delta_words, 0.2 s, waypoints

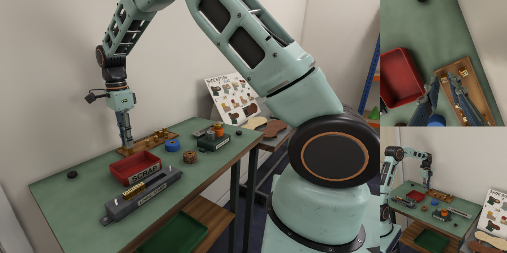R -236 282 611, 0 100 0, -63 0 78, 22. Base. Camera 343, -2 36 93, 100 5 0

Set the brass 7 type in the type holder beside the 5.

R down 11 B500500500
